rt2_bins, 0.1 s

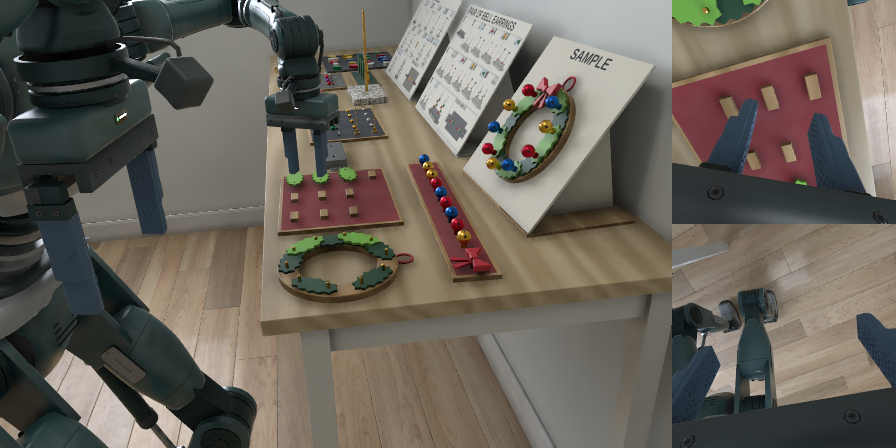R 281 -289 1044, 0 0 -100, 0 -100 0, 110. L 328 257 907, 0 0 -100, -95 33 0, 42. Base. Camera 503 -670 1253, -13 89 -43, 99 11 -7

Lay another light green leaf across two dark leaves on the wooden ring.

0 128 128 128 128 128 128 0 127 146 128 127 128 139 159 128 128 128
